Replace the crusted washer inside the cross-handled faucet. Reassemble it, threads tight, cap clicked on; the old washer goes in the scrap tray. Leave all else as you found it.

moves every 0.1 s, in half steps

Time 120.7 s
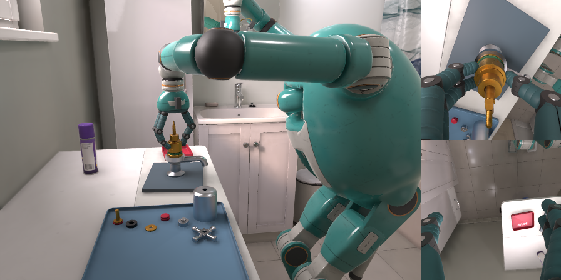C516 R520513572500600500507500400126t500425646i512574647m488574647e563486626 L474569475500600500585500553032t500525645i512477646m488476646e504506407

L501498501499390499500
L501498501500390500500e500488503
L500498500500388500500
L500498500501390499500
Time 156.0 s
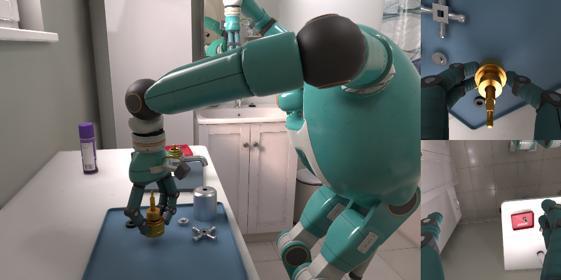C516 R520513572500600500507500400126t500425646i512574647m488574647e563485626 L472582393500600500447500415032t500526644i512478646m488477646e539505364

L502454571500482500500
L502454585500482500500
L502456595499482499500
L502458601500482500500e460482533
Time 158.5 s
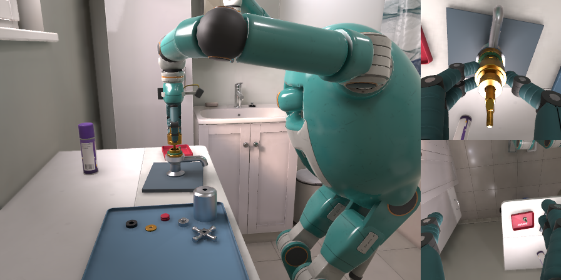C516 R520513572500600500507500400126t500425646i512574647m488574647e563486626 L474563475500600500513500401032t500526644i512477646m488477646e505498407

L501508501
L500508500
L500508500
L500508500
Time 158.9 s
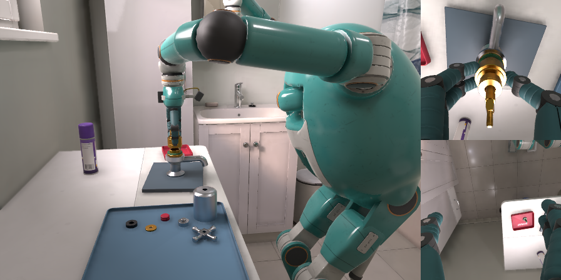C516 R520513572500600500507500400126t500425646i512574647m488574647e563486626 L474566475500600500513500401032t500526644i512477646m488477646e505499408

L500508500
L500508500
L500508500
L500508500
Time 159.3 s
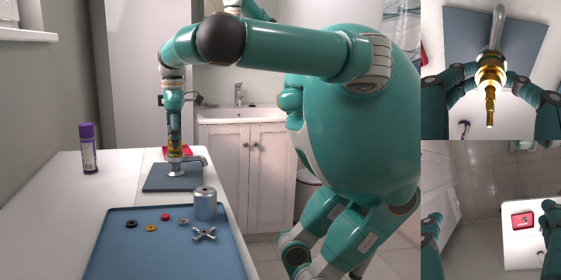C516 R520513572500600500507500400126t500425646i512574647m488574647e563486626 L474568475500600500513500401032t500526644i512477646m488477646e505500408

L500504500
hold
hold
L503502500500546500500
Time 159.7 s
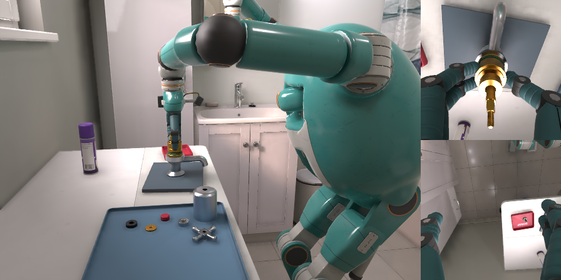C516 R520513572500600500507500400126t500425646i512574647m488574647e563486626 L474569475500600500508500400032t500526644i512477646m488477646e505501408

L500502500500592500500
L500502500500610500500
L501500501499612501500
L501500501499610501500e498502504
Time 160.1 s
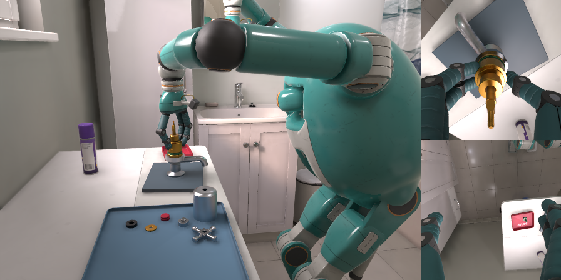C516 R520513572500600500507500400126t500425646i512574647m488574647e563486626 L474569475500600500433500426032t500526644i512478646m488477646e505503407

L501502501499610501500
L501502501500612500500
L501500501500612500500
L501500501500612500500
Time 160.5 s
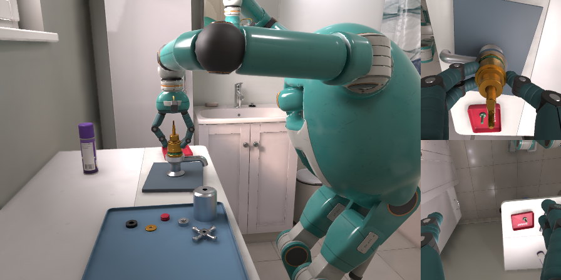C516 R520513572500600500507500400126t500425646i512574647m488574647e563485626 L474569475500600500400500500032t500526644i512478646m488477646e505504407

L503502503500612500500
L503502503501610501500e500498500
L503500503501612501500
L503500503500612500500
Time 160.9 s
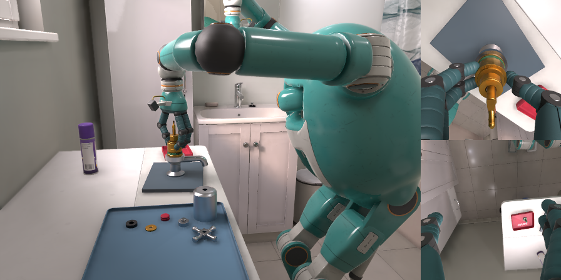C516 R520513572500600500507500400126t500425646i512574647m488574647e563486626 L474569475500600500434500575032t500526644i512478646m488477646e505504407

L503502503500610500500
L503502503501610501500
L504500502501610501500
L504500502500610500500
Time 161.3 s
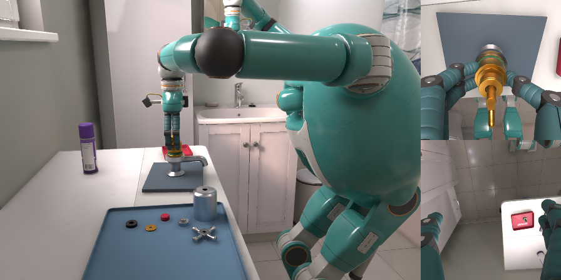C516 R520513572500600500507500400126t500425646i512574647m488574647e563486626 L474569475500600500510500599032t500526644i512477646m488477646e504506407

L504502502500612500500
L504502502501612499500e502500496
L504500502501610499500
L504500502500610500500
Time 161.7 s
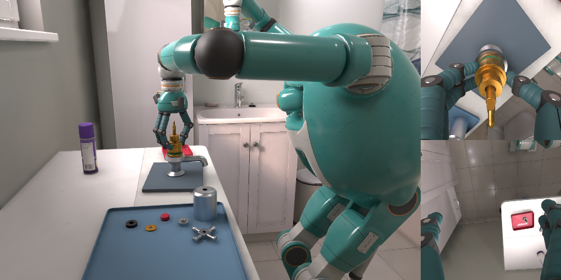C516 R520513572500600500507500400126t500425646i512574647m488574647e563486626 L474569475500600500581500559032t500526644i512477646m488477646e504506408

L506502500500612500500
L504502499501610499500i500525490m500523492
L503500500501610499500
L503500500500612500500
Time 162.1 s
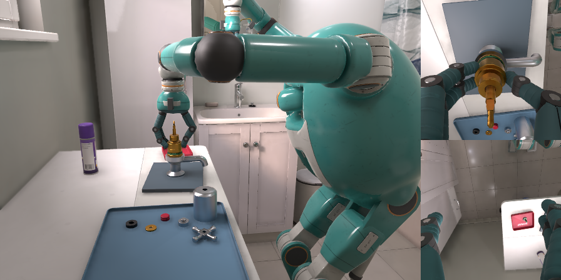C516 R520513572500600500507500400126t500425646i512574647m488574647e563486626 L474569475500600500599500490032t500525644i512477646m488477646e504508407

L503504500500608500500t500477491i500519493m500518494e500498500
L501504499499598499500t500492498i500507498m500506498
L501502499499584499500t500501500i500499500m500499500
L501502499500560500500t500502500i500498500m500498500
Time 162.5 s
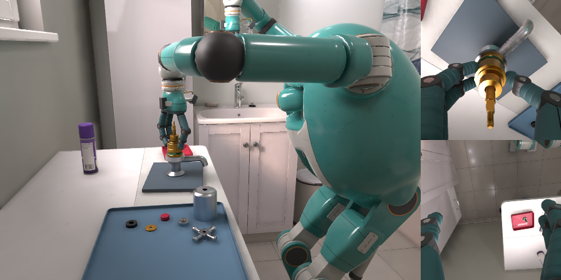C516 R520513572500600500507500400126t500425646i512574647m488574647e563486626 L474569475500600500566500425034t500527645i512476647m488475646e504508407

Lt500503500i500497500m500497500
L501502501499468499500t500504500i500497500m500496500
L501502501499418499500t500505500i500493500m500495500
L500500500500394500500t500503501i500495500
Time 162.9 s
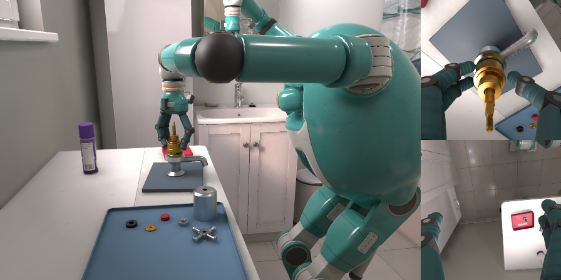C516 R520513572500600500507500400126t500425646i512574647m488574647e563486626 L475569475500600500585500447044t500532645i512470647m488470646e504508407

L499500499500390500500
L500500500500390500500
L500500500500390500500e500492500
L499498501500388500500
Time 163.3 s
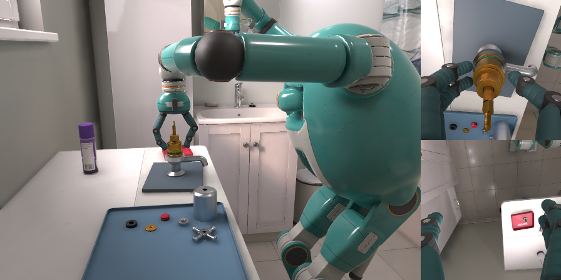C516 R520513572500600500507500400126t500425646i512574647m488574647e563486626 L474569475500600500596500528047t500532646i512468647m488469646e504507407

L499498501500388500500
L501500501500390500500
L500500500500390500500
L500500500500390500500
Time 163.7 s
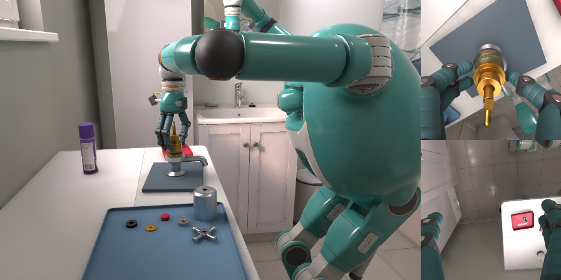C516 R520513572500600500507500400126t500425646i512574647m488574647e563486626 L474569475500600500553500585047t500532646i512468647m488469646e504507407

L500500500500390500500e501492499
L500500500500390500500
L500500500500388500500
L499500501501388499500
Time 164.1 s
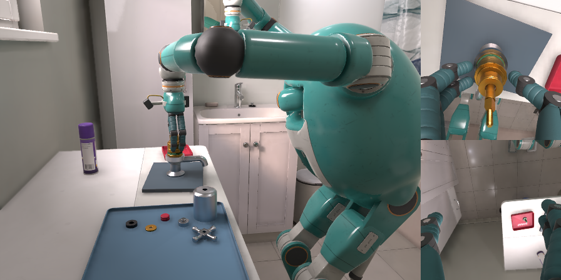C516 R520513572500600500507500400126t500425646i512574647m488574647e563486626 L474569475500600500472500596047t500532646i512468647m488469646e504506407

L499500501501390499500
L499500499500390500500
L499500499499390499500e500490503
L500498500500390500500
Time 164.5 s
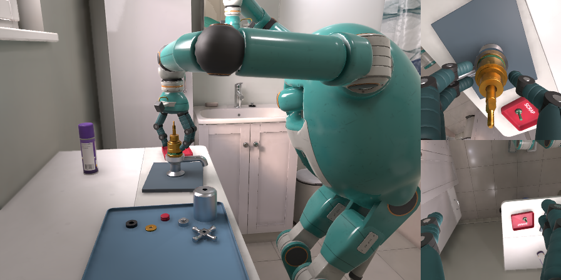C516 R520513572500600500507500400126t500425646i512574647m488574647e563486626 L474569475500600500406500534047t500532646i512468647m488469646e504505407

L500500500500388500500
L501500499499390499500
L500500500499390499500
L500500500500388500500
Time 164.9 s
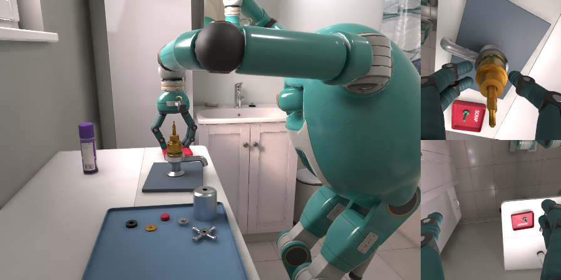C516 R520513572500600500507500400126t500425646i512574647m488574647e563486626 L474569475500600500412500453047t500532646i512468647m488469646e505504408

L500500500500388500500e501490499
L501500499500390500500
L500500500500392500500
L500500500500400500500
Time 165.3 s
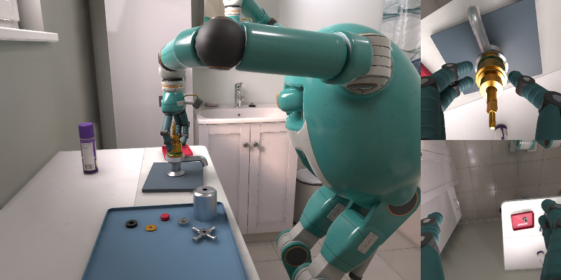C516 R520513572500600500507500400126t500425646i512574647m488574647e563486626 L474569475500600500474500403047t500532646i512468647m488469646e505502408

L500500500500416500500t500496500i500504500m500503501
L501500499500442500500t500495500i500505500m500504501
L501500499500466500500t500495500i500505500m500504500
L500500500t500495500i500505500m500505500
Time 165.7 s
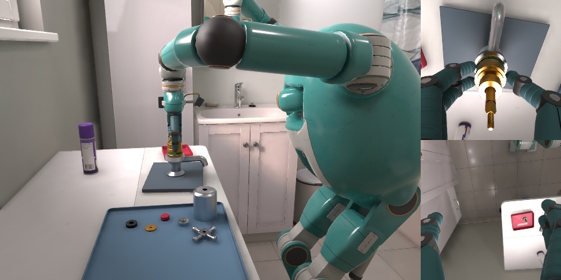C516 R520513572500600500507500400126t500425646i512574647m488574647e563486626 L474569475500600500513500401038t500528646i512473647m488472647e505501408

L500500500500496500500t500499500i500505500m500506500
Li500505500
Lt500494498i500504499m500504499
L500500500500508500500t500480494i500512496m500512496
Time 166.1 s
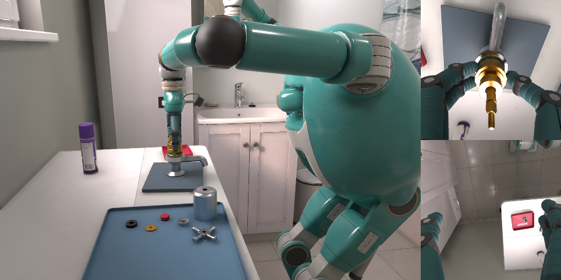C516 R520513572500600500507500400126t500425646i512574647m488574647e563486626 L474569475500600500512500401035t500527646i512476647m488475647e505501408

L500500500500548500500t500470487i500520492m500521492
L500500500500588500500t500467485i500523491m500524491e500500500
L499500501500606500500i500523491m500525491
L500498503500610500500
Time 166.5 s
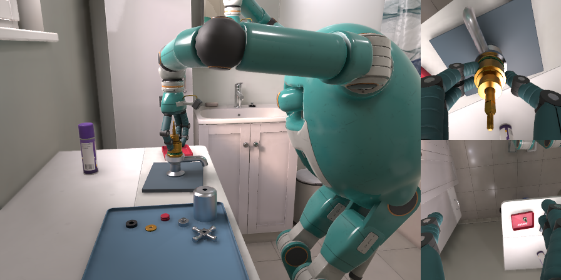C516 R520513572500600500507500400126t500425646i512574647m488574647e563486626 L474569475500600500459500409032t500525645i512477646m488475646e505502407

L500498503500610500500
L500498503500612500500
L501498504500612500500
L501498504500610500500
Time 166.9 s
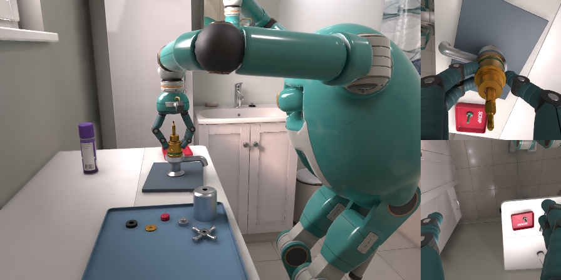C516 R520513572500600500507500400126t500425646i512574647m488574647e563486626 L474569475500600499402500479032t500525645i512477646m488476646e505504407

L503498506500610500500e500500503
L503498506500612500500
L504498504501612499500
L504498504501612499500
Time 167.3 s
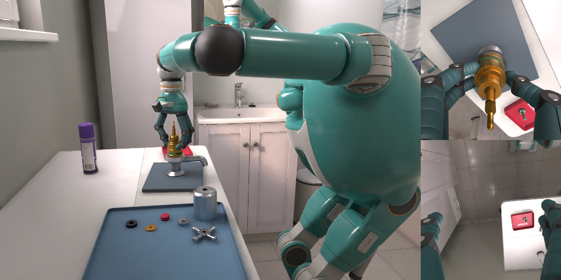C516 R520513572500600500507500400126t500425646i512574647m488574647e563485626 L474569475500600500413500550032t500525645i512477646m488476646e504505408

L504498504501612501500
L506498503501610501500
L506498503500612500500
L507498502500612500500e500498500
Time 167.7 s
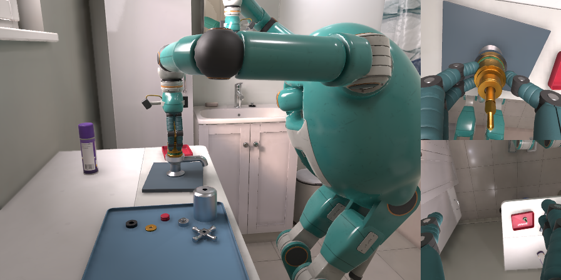C516 R520513572500600500507500400126t500425646i512574647m488574647e563485626 L474569475500600500490500599032t500525645i512477646m488476646e504506408

L507498502500610500500
L506498500500610500500
L506498500500612500500
L506498500500612500500
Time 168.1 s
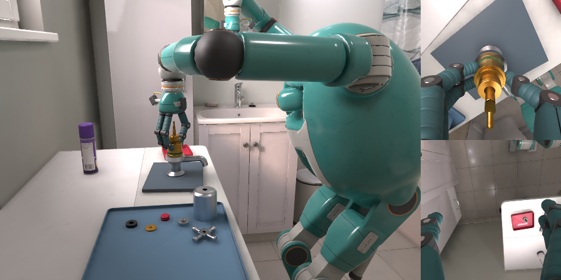C516 R520513572500600500507500400126t500425646i512574647m488574647e563485626 L474569476499600500559500581032t500525645i512477646m488475646e504507407

L504498499499612499500
L504498499499610499500
L503498497500610500500e502498496
L503498497501612499500
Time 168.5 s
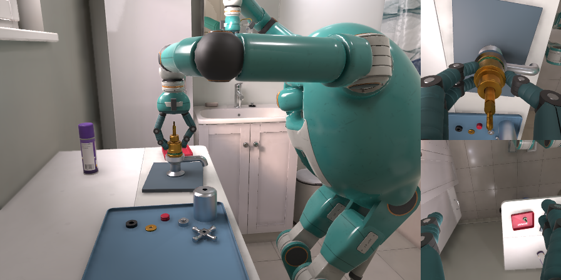C516 R520513572500600500507500400126t500425646i512574647m488574647e563485626 L474569476500600500600500500032t500525645i512477646m488475647e504507407

L503498497500612500500
L500498497500608500500t500476490i500518494m500520493
L500498497500600500500t500492498i500506499m500507499
L500498497500584500500t500501500i500499500m500499500
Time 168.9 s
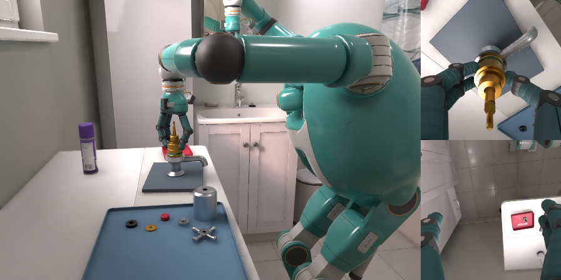C516 R520513572500600500507500400126t500425646i512574647m488574647e563485626 L474569475500600500571500430033t500526645i512476647m488475647e505508407

L499498499500558500500t500502500i500498500m500498500
L500500500500526500500t500503500i500497500m500497500
L500500500500470500500t500503500i500497500m500496500
L500500500500416500500t500505500i500494500m500495500e500492500
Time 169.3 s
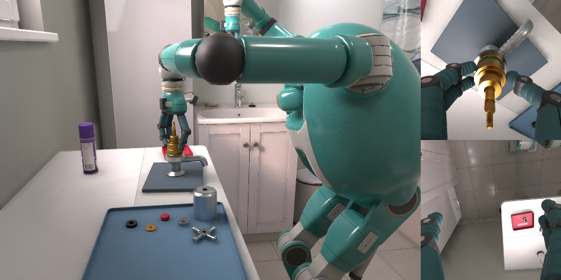C516 R520513572500600500507500400126t500425646i512574647m488574647e563485626 L474569475500600500572500431041t500529645i512473647m488471647e505509407

L500500500499394499500t500504500m500497500
L501500501500390497500i500497500
L501500501500390500500
L500500500500388500500
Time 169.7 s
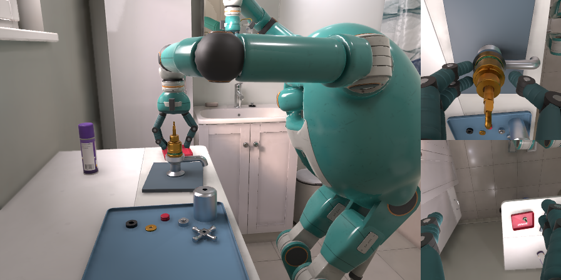C516 R520513572500600500507500400126t500425646i512574647m488574647e563485626 L475569475500600500600500507047t500533645i512469647m488469647e504508407

L500500500500390500500
L499500501500388500500e500492500
L499500501500388500500
L500498500500390500500
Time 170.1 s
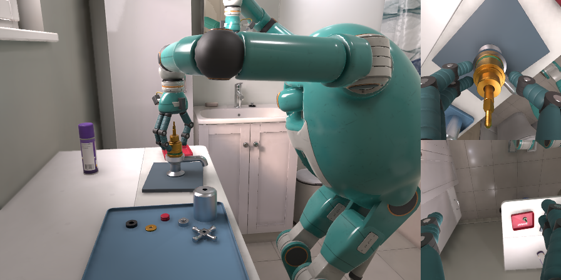C516 R520513572500600500507500400126t500425646i512574647m488574647e563486626 L474569476500600500562500579047t500533645i512469647m488469647e504507407

L500498500500390500500
L500500500500390500500
L500500500500390500500
L500500500499388499500
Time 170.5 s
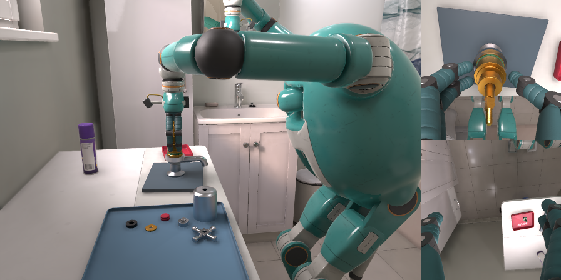C516 R520513572500600500507500400126t500425646i512574647m488574647e563486626 L474569475500600500483500599047t500533645i512469647m488469647e504506407

L500500500499388499500e500490503
L500500500500390500500
L497498500500390500500
L499500499500388500500
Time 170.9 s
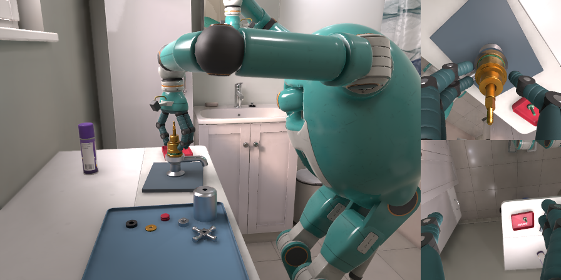C516 R520513572500600500507500400126t500425646i512574647m488574647e563486626 L474569475500600500415500553047t500533645i512469647m488469647e504505408

L500500500500390500500
L500500500500390500500
L500500500500390500500e500492503
L500500500500390500500
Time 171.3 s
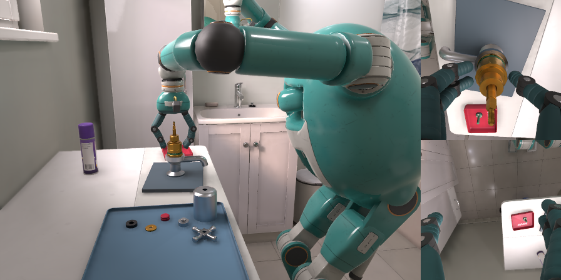C516 R520513572500600500507500400126t500425646i512574647m488574647e563486626 L474569475500600500401500483047t500533645i512469647m488469647e504504408

L501500499500388500500
L501500499500390500500
L500500500501388499500
L500500500501392499500e501488501
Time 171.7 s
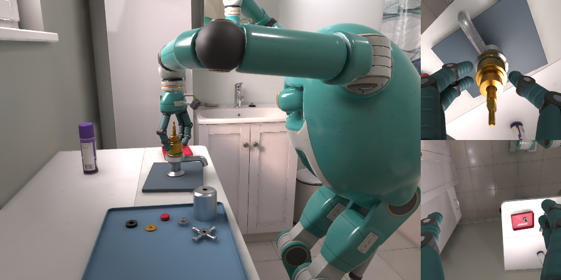C516 R520513572500600500507500400126t500425646i512574647m488574647e563486626 L474569475500600500456500410047t500533645i512469647m488469647e505503407

L500500500500402500500
L500498500500416500500t500496500i500504500m500505500
L501502499499442499500t500495500i500505500m500506500
L500500500500466500500i500505500m500506500
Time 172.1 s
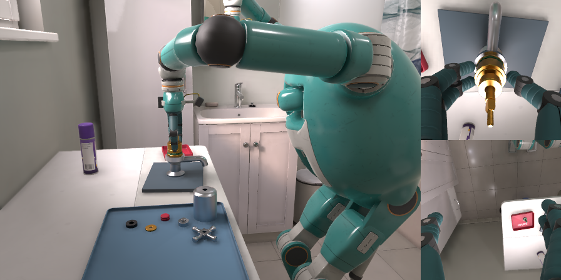C516 R520513572500600500507500400126t500425646i512574647m488574647e563485626 L474569475500600500509500400039t500529645i512472647m488473647e505501408

L500500500500484500500t500495500i500505500m500506500
L500500500t500500501i500505500m500506500
Lt500501500i500505500m500501499
Lt500494498i500504499m500506498
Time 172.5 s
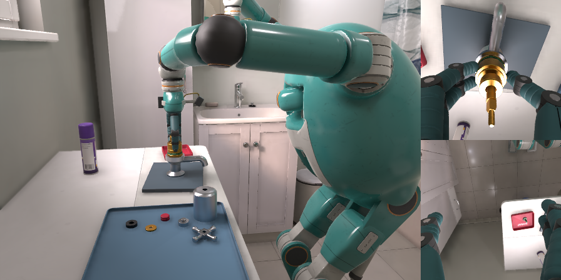C516 R520513572500600500507500400126t500425646i512574647m488574647e563485626 L474569475500600500513500401037t500529646i512476647m488475647e505501408

L500500500500508500500t500480493i500512496m500514495
L500500500500546500500t500471488i500520492m500522492
L500500500500588500500t500477491i500516494m500519494
L500498500500608500500t500477491i500516494
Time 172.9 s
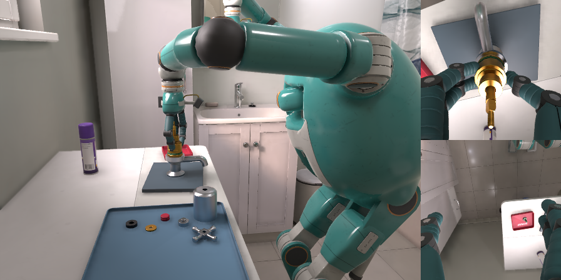C516 R520513572500600500507500400126t500425646i512574647m488574647e563485626 L474569475500600500469500405032t500526645i512477646m488476646e505502408

L500498500500610500500i500517494m500519494
L500498503501612501500t500476491m500520494
L500498503501612501500t500475491
L500498503500610500500t500473489i500519493m500521493e500498500
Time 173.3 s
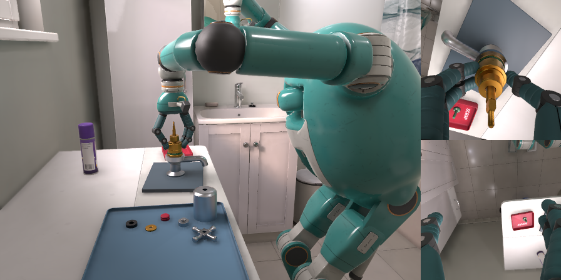C516 R520513572500600500507500400126t500425646i512574647m488574647e563485626 L474569475500600500409500459032t500526645i512477646m488476647e505504407

L500498503500610500500t500471487i500521492m500524491
L501498504500612500500t500469486i500523491m500525490
L503498503500612500500
L503498503501610501500
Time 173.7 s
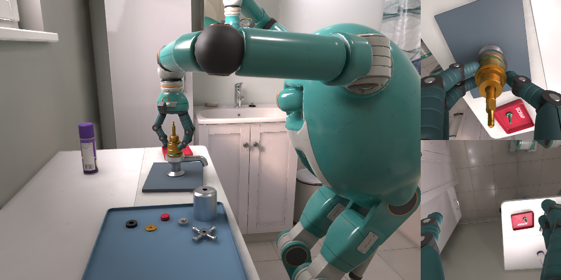C516 R520513572500600500507500400126t500425646i512574647m488574647e563486626 L474569475500600500409500540032t500526645i512478646m488477646e504505407

L503498503501612501500m500525491
L503498503500612500500
L504498504500612500500e500498503
L506498503500612500500
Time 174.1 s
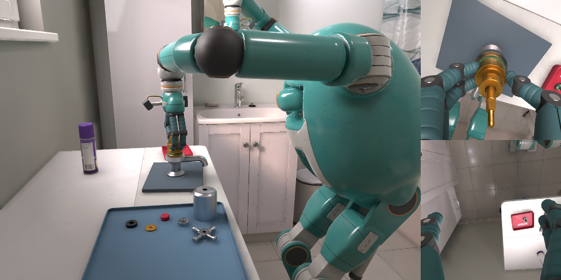C516 R520513572500600500507500400126t500425646i512574647m488574647e563485626 L474569475500600500459500591032t500526645i512478646m488477646e504506408

L506498503500612500500
L504498502500610500500
L504498502501610499500
L506498500501612499500
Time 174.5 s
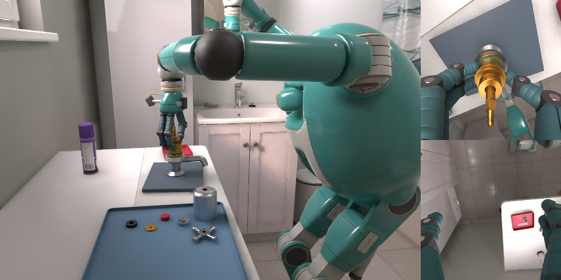C516 R520513572500600500507500400126t500425646i512574647m488574647e563485626 L474569475500600500550500587032t500526645i512477646m488476647e504507408

L506498500501610501500
L506498500501610501500
L504498499500610500500e500496497
L504498499499612499500
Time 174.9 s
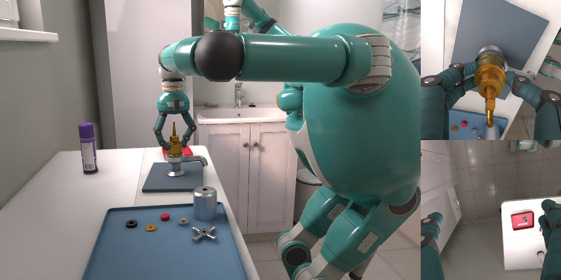C516 R520513572500600500507500400126t500425646i512574647m488574647e563486626 L474569475499600500598501521032t500525645i512477646m488476647e504507407

L504498499499612499500
L501498499501610499500
L501498499501608499500t500477491i500518494m500520493
L501498499500600500500t500492498i500506499m500507499
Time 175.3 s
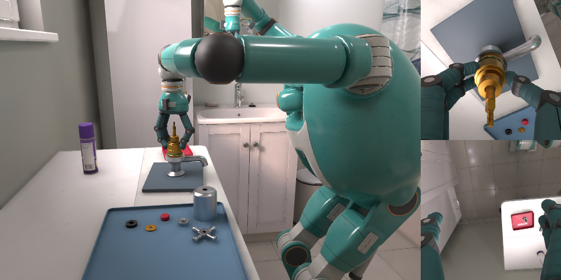C516 R520513572500600500507500400126t500425646i512574647m488574647e563486626 L474569475500600500582500443032t500526645i512477646m488476647e504508407

L501498499500586500500t500501500i500499500m500499500
L501498499500558500500t500502500i500498500m500498500
L501500499500526500500t500503500i500497500m500497500
L500500500500468500500t500503500i500497500m500496500e500492503
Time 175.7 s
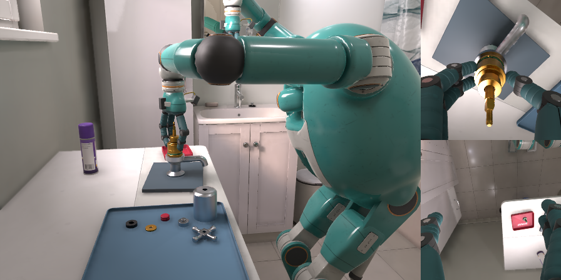C516 R520513572500600500507500400126t500425646i512574647m488574647e563486626 L474569475500600500560500420039t500529645i512474647m488473647e504509407

L500500500499416499500t500505500i500494499m500494499
L500500500499394499500t500503500m500496499
L501502501500390500500i500497500
L500500500500390500500
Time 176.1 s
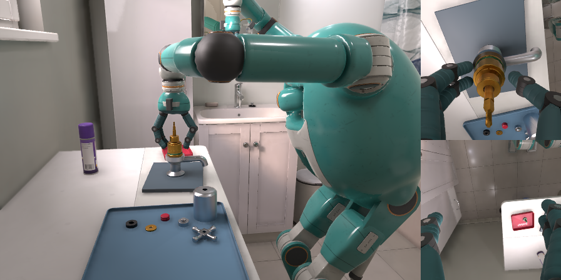C516 R520513572500600500507500400126t500425646i512574647m488574647e563485626 L475569475500600500597500476046t500532645i512469646m488468646e504508407

L500500500500390500500
L499500501500390500500
L499500501500390500500e500492500
L500500500500388500500
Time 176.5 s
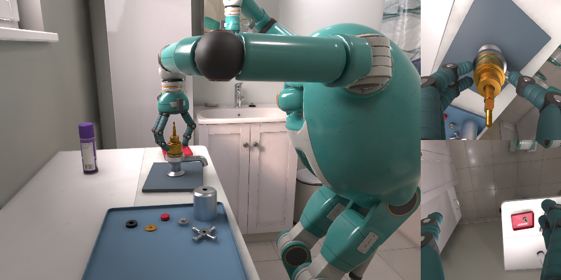C516 R520513572500600500507500400126t500425646i512574647m488574647e563486626 L474569475500600500583500556047t500532645i512469647m488468646e504507407

L500498500500388500500
L500500500500390500500
L500500500500390500500
L500500500500388500500
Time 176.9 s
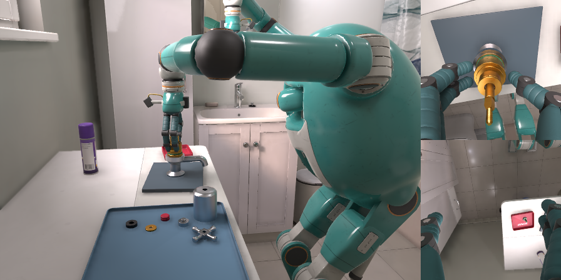C516 R520513572500600500507500400126t500425646i512574647m488574647e563486626 L474569475500600500504500600047t500532645i512469647m488468646e504506407

L500500500500388500500e500492503
L500500500500390500500
L499500501501390499500
L499500501501390499500
